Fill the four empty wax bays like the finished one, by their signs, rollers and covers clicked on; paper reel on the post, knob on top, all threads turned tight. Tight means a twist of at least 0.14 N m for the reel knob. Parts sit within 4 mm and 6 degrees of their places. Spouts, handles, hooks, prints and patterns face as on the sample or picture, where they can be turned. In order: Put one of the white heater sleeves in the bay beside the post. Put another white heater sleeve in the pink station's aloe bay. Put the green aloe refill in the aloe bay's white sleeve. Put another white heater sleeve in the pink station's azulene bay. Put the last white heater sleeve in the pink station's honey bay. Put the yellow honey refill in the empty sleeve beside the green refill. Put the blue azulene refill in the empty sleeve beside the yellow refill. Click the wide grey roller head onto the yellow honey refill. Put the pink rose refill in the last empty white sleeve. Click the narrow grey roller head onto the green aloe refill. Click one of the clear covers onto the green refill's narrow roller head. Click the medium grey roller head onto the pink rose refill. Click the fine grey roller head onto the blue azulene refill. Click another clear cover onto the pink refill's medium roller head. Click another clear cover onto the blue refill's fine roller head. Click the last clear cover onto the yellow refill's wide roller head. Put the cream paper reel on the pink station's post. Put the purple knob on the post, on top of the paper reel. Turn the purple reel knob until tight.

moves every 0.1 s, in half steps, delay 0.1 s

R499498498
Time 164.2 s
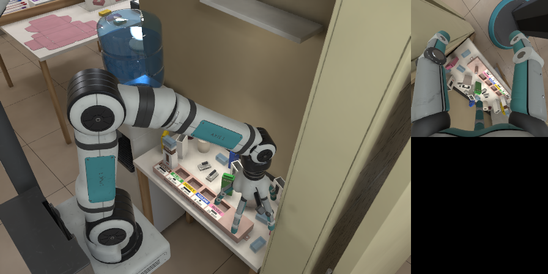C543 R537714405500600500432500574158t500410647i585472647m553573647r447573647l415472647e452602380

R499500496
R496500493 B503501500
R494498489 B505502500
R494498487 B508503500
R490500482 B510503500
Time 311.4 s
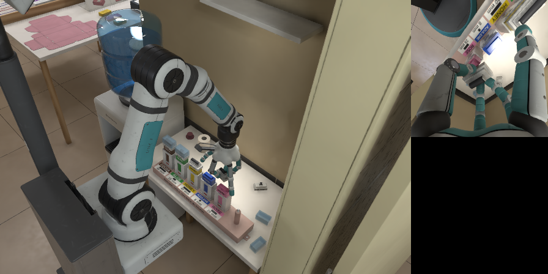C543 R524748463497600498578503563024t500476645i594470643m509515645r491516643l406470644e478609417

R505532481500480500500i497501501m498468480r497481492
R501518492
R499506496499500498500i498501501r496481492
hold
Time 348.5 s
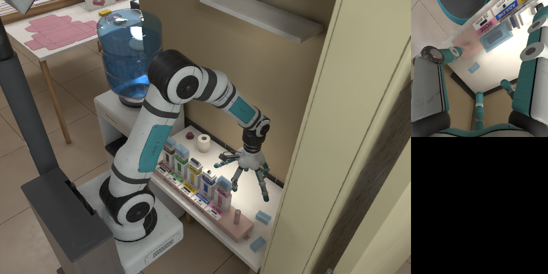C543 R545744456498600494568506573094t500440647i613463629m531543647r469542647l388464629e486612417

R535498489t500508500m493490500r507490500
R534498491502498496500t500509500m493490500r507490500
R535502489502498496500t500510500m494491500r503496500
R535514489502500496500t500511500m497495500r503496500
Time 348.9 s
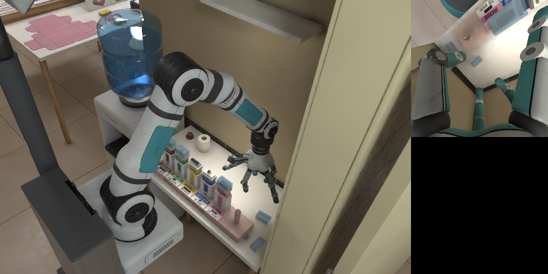C543 R552744455500600494568504573072t500449647i613463629m524533647r477532647l388464629e489613417

R535530489501500494500t500511500m497497500r502497500
R534558491t500511500
R532584492502498496500t500506498i499500501m495494498r505494498l500500501
R529598492t500501500i500500499m500499500r501499500l499500500
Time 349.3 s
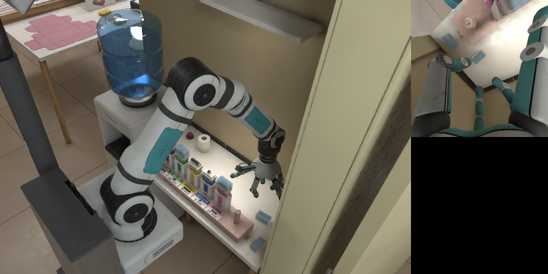C543 R560754453503600494568502574056t500463647i613463629m521529647r479529647l388464629e496617419

R521596491502500496500t500501500
R511586494t500508498i499500500m497496498r503495498l502501502
R503574497t500517494i498501502m492489495r508489495l505501504
R499558498t500500501i502499498m501501500r499501500l499499499
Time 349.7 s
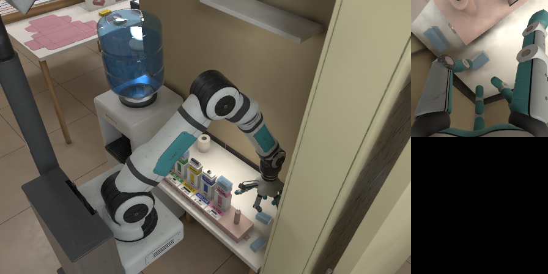C543 R564777452504600495567501574041t500471644i608465633m517523645r483523645l390465632e510631426

R499542498i503499498m504505502l496498496
R499524498i504499496l496499496
R499508498i504499496l497499497
R499500498l499500499
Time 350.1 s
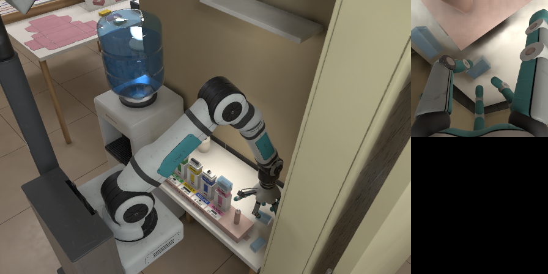C543 R564784452505600495567500574052t500466647i611464631m520528646r480527646l388464630e513635427

hold
hold
hold
R499506498
R500514500
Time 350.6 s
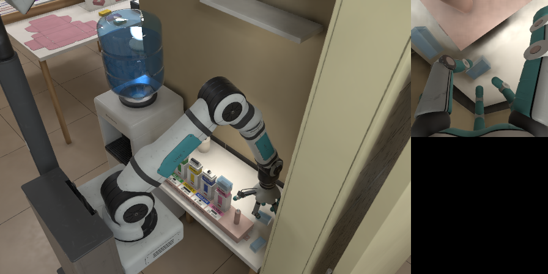C543 R564784452505600495567500574053t500465647i613463629m521528647r480528646l387463629e513635427

R500524500
R500530500
R499528498
R497522497t500502500m499499500r500500501
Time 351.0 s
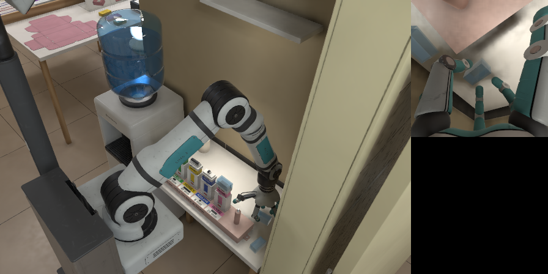C543 R564790452505600495567500574053t500465647i613463629m521528647r480528646l387463629e516640429

R499514498t500506500m497496500r502497501
R499510498
Rt500506500m497496500r503495500
Rt500506500m497496500r504495500
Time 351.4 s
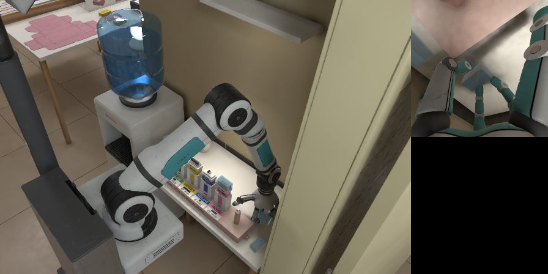C543 R564793452505600495567500574044t500471647i613463629m518524647r482525647l387463629e517642430

Rt500506500m497496500r504495500
Rt500506500m497496500r504495500
Rt500506500m497496500r504495500
Rt500500499m497496500r501499499
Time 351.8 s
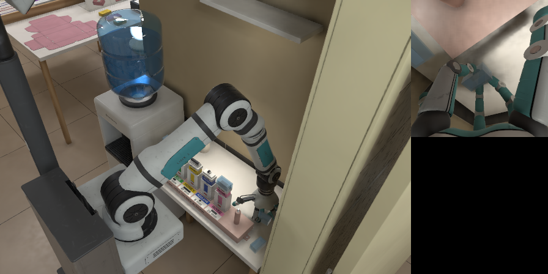C543 R564793452505600495567500574034t500477647i613463629m515521647r485521648l387463629e517642430

Rm497496500
Rt500507497m498497498r504493497
Rt500519492i496501504m493491494r509486493l504501504
Rt500527485i494502505m489484489r514480488l506502505
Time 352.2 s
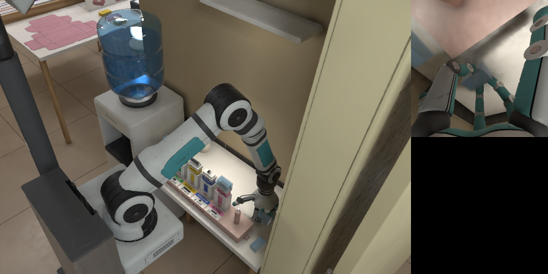C543 R564793452505600495567500574030t500478647i612464630m513519646r486520647l388464629e517642430

Rt500528483i494502505m488481487r515478486l506502505
Ri494502505m489480487l506502505
R499496498i494502505r513478486l506502505
R499484498i494502505l506502505
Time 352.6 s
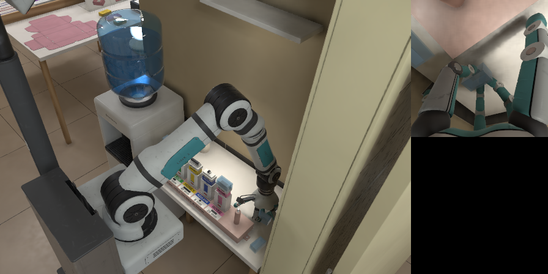C543 R564793452505600495567500574028t500479647i606466635m512518646r488520647l394466635e517642430

R499468498i494502504r512477486l506502504
R499440498i494502504l505502504
R499418498
R499404498i494502503m490480488l504501502
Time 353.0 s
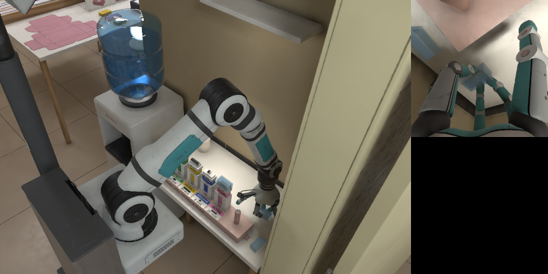C543 R564783452505600495567500574028t500479647i599468640m512518646r488520647l400468640e514637428

R499398498r512477486l500499500
R491396502
R478398508i495501502r511477486l496499497
R448402522
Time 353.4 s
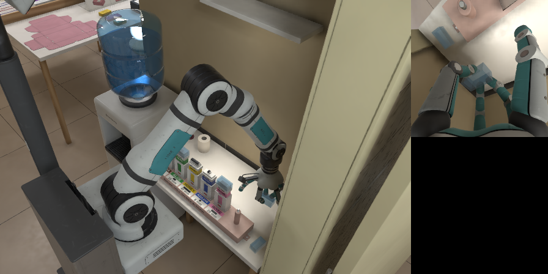C543 R563761453505600496567500574028t500479647i593470643m512518646r488519647l402468641e503623422

R419410533500502500500
R396432541500504500500
R385458545500504500500i499501501m491480488
R380480549498504501500
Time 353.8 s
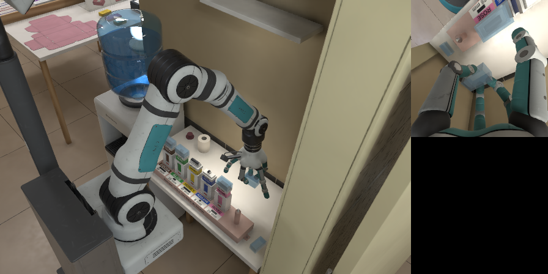C543 R544744461506600496569499573028t500479647i590470645m512518646r488519647l405469643e485612418

R382494548498504501500m492479488r511476486
R385500545501504502500
R395502542
R422510531501502502500
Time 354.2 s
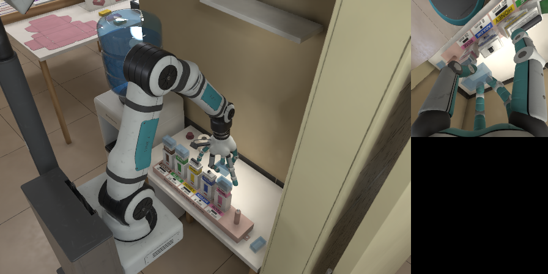C543 R519742472506600495571499571028t500479647i589471645m512518646r488519647l405469643e473608418

R451518517r510476485
R477518506
R494512502
hold
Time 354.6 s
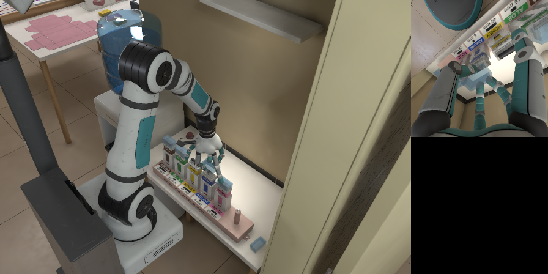C543 R509746476506600495571500570028t500479647i589471645m512518646r488519647l405469643e470608421

R500500497
hold
Rm493479488r509475485
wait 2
R500502497498504501500
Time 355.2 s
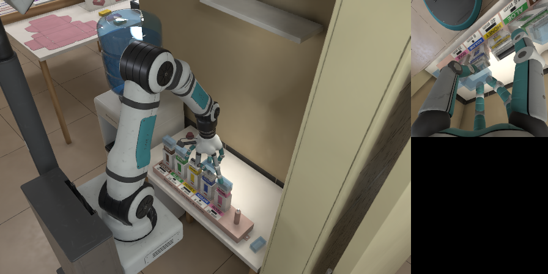C543 R509746476505600495571500570028t500479647i589471645m512518646r488519647l405469643e470608421

R502504499497508500500
R502506499
R502506499499502498500
R500510497
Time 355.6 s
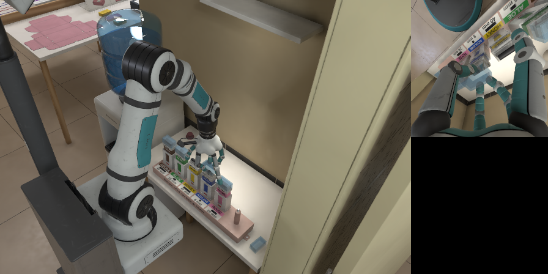C543 R509747476505600493574501568028t500479647i589471645m512518646r488519647l405469643e471609422

R500514497
R500518497
R500520497
R500520497
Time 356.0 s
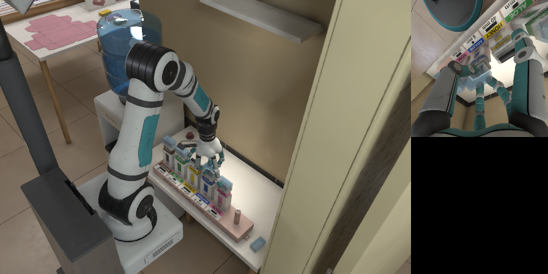C543 R510751476506600493574501567028t500479647i589471645m512518646r488519647l405469643e472610425

R499518496m494479489r508474485
R500514497
R499520496
R499520496m488482488r514480486
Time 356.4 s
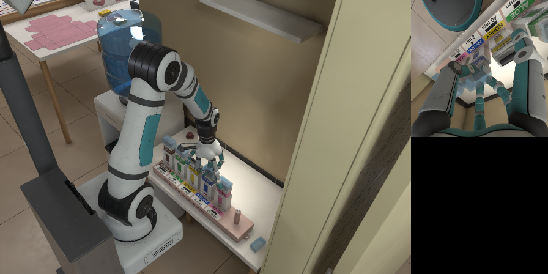C543 R510754476506600493574500567027t500478647i589471645m512517645r488518646l405469643e474611427

R499520496
hold
hold
R502508496t500521489m491486492r510484491l496499498
R502498496t500507497m497495498r503494498l499500499
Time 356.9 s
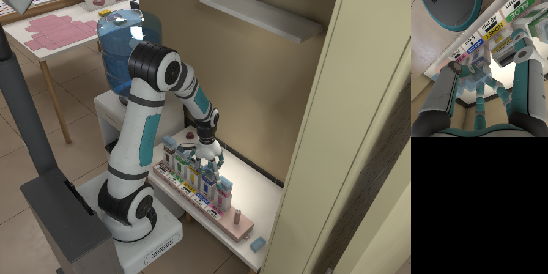C543 R509754476506600493574500567027t500479646i589471645m511518645r489519646l405469643e474611427

R500498497t500499500m500499500r499500500l501500500
Rm500500499l501500501
Rt500500499m500500499r500500499
Rt500500499m501501499r500500499
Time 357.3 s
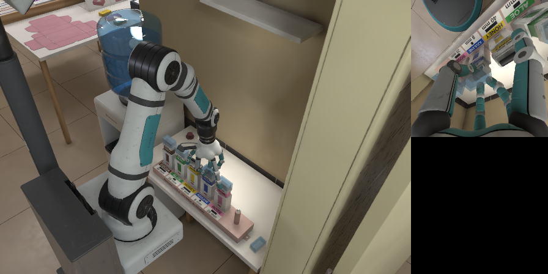C543 R509754476506600493574501567030t500477647i589471645m512519646r488521647l405469643e473611427

R499498496t500497499i504499498m502502500r498502499l498499499
Rt500493500i511496494m506506501r494505500l493498495
R500498497t500491500i513496492m507507501r493506500l492497494
Rt500494501i513496492m504504501r495504501l488496491
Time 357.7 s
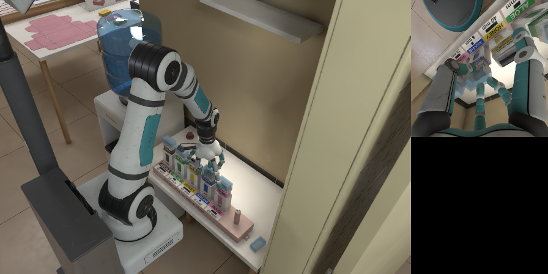C543 R509754476506600493574501567036t500474646i592470644m514521646r486522646l402468641e473611427

R500496497t500498500i512496491r498501500
R502486496500502500500i510497492l492498494
R504472492500506500500i508497493r500499500
R518454478502516499500l496499497
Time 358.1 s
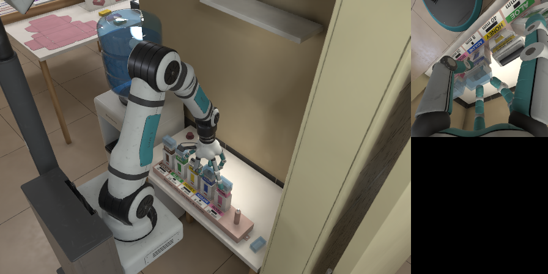C543 R510752476506600493575501566047t500468646i609465633m518526647r481526646l393465634e472610425

R532446461503530497500t500501500l495498495
R550462438503548497500l496498496
R563482425502560496500
R569494420503566495500l496499496
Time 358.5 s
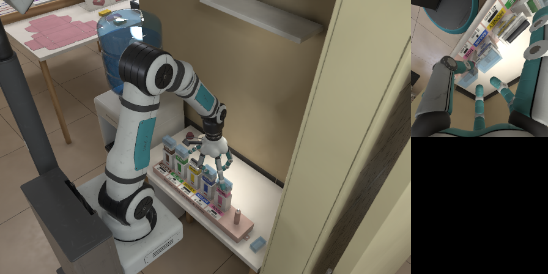C543 R516743468505600493588498548047t500469646i612463629m518526647r481525646l390464632e471607416

R569500417503568495500l497499497
R570514415503568495500
R571532416503566495500
R572564418503566495500
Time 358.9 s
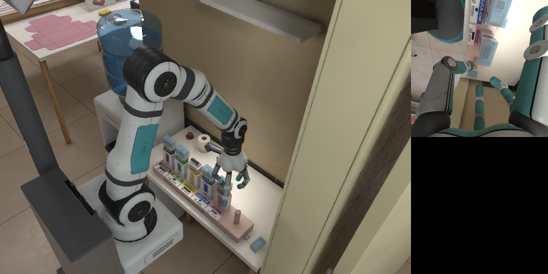C543 R533745448505600494600495492046t500469646i612463629m518526647r481525646l389464631e478607411

R572590418503568495500
R569602417503568495500
R566602420502564493500
R556594433502554493500
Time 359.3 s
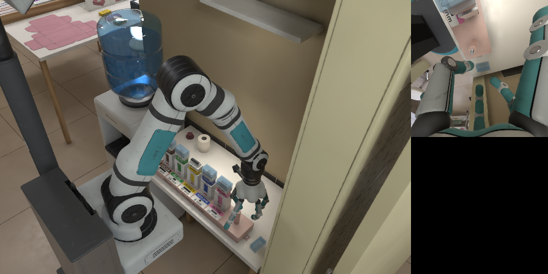C543 R549764430505600494582493444046t500469646i612463629m518526647r481525646l389464631e499617412

R542582450502540496500
R523564471502522496500
R508548488500508497500
R500528497
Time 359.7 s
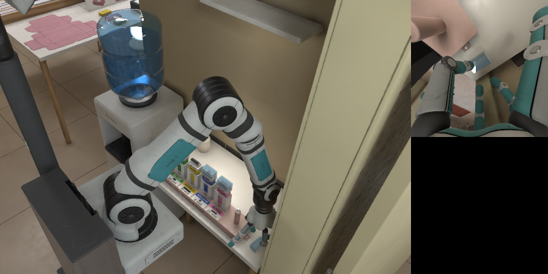C543 R557780421505600494565492425046t500469646i612463629m518526647r481525646l389464631e511626411

R499512498
hold
hold
hold
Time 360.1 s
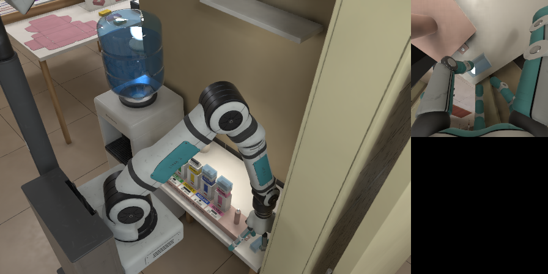C543 R557784420506600494565492424046t500469646i612463629m518526647r481525646l389464631e513628412

hold
hold
R498498501500502500500
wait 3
R499506498
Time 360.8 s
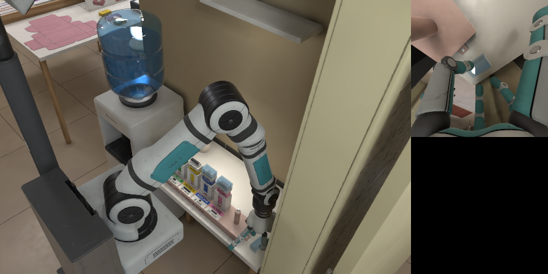C543 R557784421505600494564492424046t500469646i612463629m518526647r481525646l389464631e513628412

R498516501
R498524501
R498530501
R497528500
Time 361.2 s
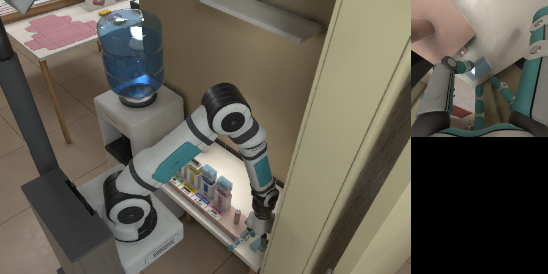C543 R557788421505600493564492424046t500469646i612463629m518526647r481525646l389464631e517632413

R499524498t500501500m500498500r501499500
R499514498t500505500m498496500r503496500
R499508498
R499504498t500505500m497496500r503496500
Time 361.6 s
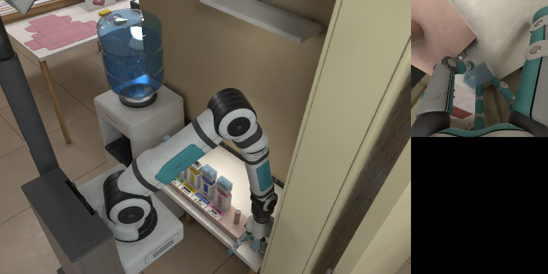C543 R557793421505600494564492424042t500472646i612463629m517523647r483523647l389464631e519635414

Rt500505500m497496500r503496500
R499498498t500505500m497496500r503496500
Rt500505500m497496500r503496500
Rt500504498m497496498r503497498l499500499
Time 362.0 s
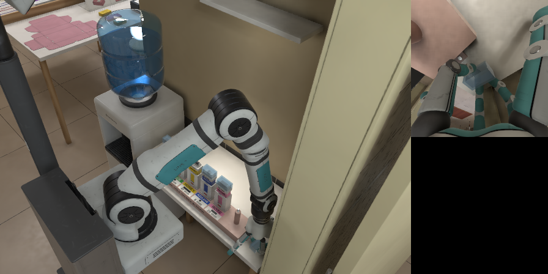C543 R557793421505600494564492424033t500476647i612463629m515520647r485520647l389464631e519635414

Rt500514492i496501504m492489493r508489493l501501501
Rt500523486i494502505m487482488r512483488l504501504
Rt500525484m487481487r513481487l506502505
R499496498t500525484i494502505l507502505
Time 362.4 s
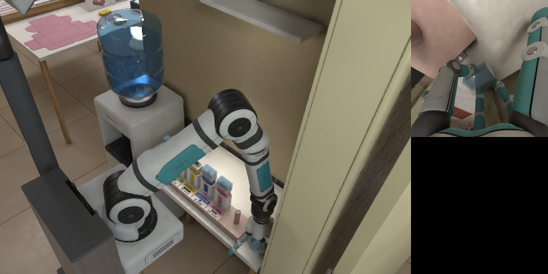C543 R557793421505600494564492424028t500478646i608465633m512518646r488518646l392465634e519635414

R499486498i494502505r511482489l506502505
R499472498i494502504l506502504
R497446500i494502504m489481488l506502504
R495424504500498500500i494502504r510481489l504501503
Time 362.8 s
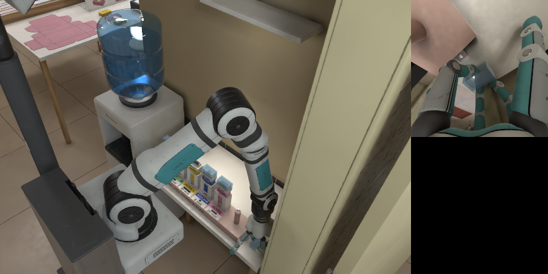C543 R557790421506600494564492424028t500479646i602466638m512518646r488518645l398467639e517633413

R484410515500488500500i494502504l504501503
R469404531500476503500i493502504l503501502
R449402552500462503500l499500499
R436404568501450504500
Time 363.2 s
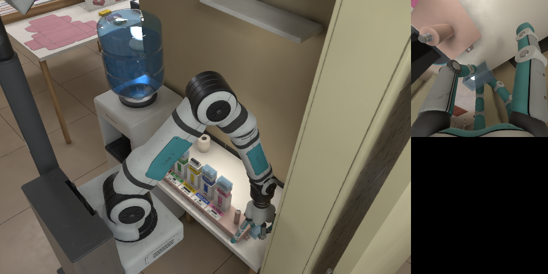C543 R552769426506600494574492433028t500479646i594469643m512518646r488518646l404469643e498616412

R430404576501444504500i497501502m490480488r510481488
R427406578501442504500
R425416579501442504500
R427432578501442504500
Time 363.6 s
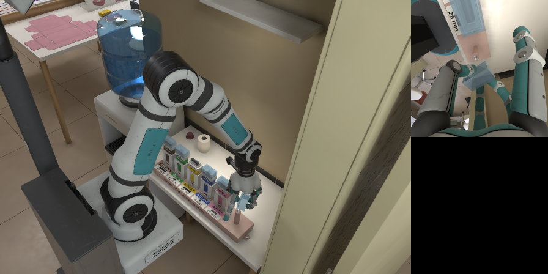C543 R539750441506600497593493464028t500478646i591470645m512518646r488518646l405469643e481608410

R428458577501442504500i501500499
R427482578501442504500
R428494580501442504500
R428498580503442503500i499501500m490480488r509480489
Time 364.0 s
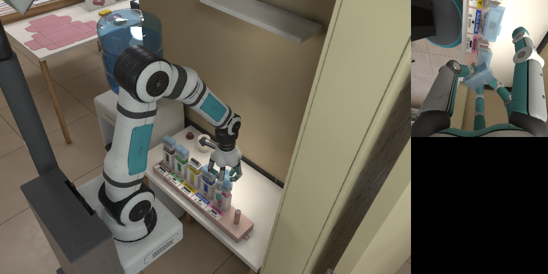C543 R522740459505600499600495508028t500478646i591470645m512518646r488518645l405469643e469605409

R427500578503442503500
R428502577501444502500
R433504573503446500500
R441510564503452500500
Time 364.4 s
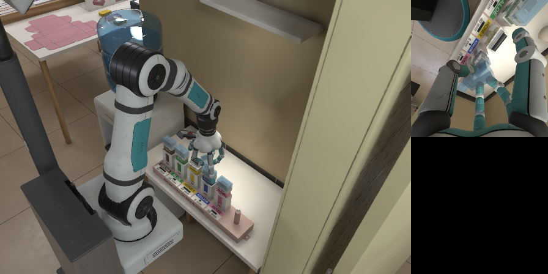C543 R506740477504600501587496550028t500478646i590471645m512518646r488518646l405469643e466605415

R457522545501466502500
R476532527501478502500i499500500m491480488r508480488
R490524510
R498512501
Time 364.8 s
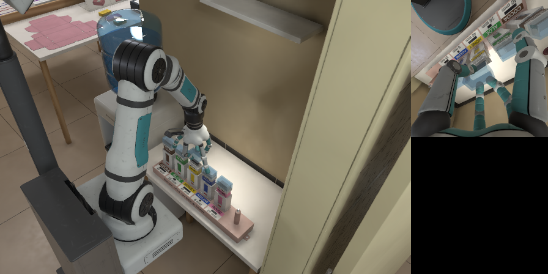C543 R497745488503600502570496572028t500478646i590471645m512518646r488518646l405469643e466608422

hold
hold
Rm492479488
hold
hold
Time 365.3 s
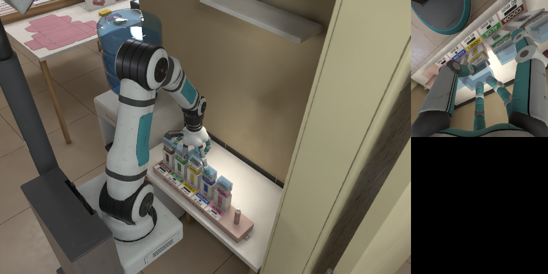C543 R496746488503600503569496572028t500478646i589471645m513518646r487518646l405469643e467608424

hold
hold
R499498496
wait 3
R502500496502496499500m492479488r507479489
R503502497503494500500
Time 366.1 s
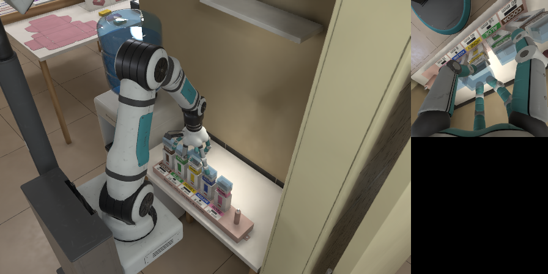C543 R496746488503600503569496572028t500478646i589471645m513518646r488518646l405469643e467608424

R503506497503496500500
R502508496502498499500
R500512497
R500514497
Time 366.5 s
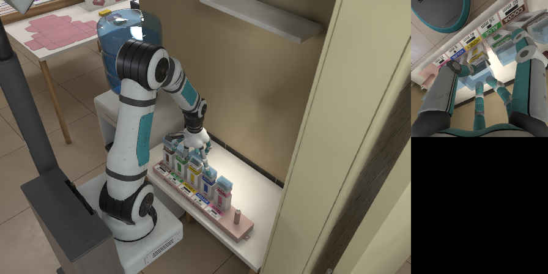C543 R497748488503600505567494574028t500478646i589471645m513518646r487518646l405469643e467609424

R500518497
R499522496
R500520497m493479488
R500516497
